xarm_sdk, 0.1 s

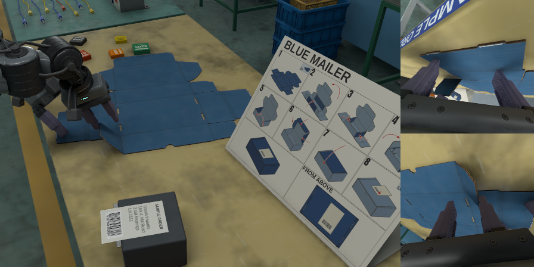R 563 -297 926, 37 13 -92, -89 35 -30, 41. L 514 -184 871, 43 -54 -72, 78 63 0, 94. Base. Camera 335 -1101 1489, 42 68 -60, 85 -53 0
right.set_servo_cartesian([563.3, -297.3, 926.1, -161.8, 14.2, -106.9])
right.set_gripper_position(369)
left.set_servo_cartesian([514.4, -183.5, 871.3, 180.0, 43.7, 129.0])
left.set_gripper_position(850)
base.move(0.0, 0.0, 0.0)

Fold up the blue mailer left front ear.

right.set_servo_cartesian([596.6, -313.0, 921.2, -164.9, 14.5, -108.2])
right.set_gripper_position(350)
left.set_servo_cartesian([509.0, -178.1, 861.0, 179.9, 42.0, 128.2])
base.move(-0.1, 0.0, 0.0)
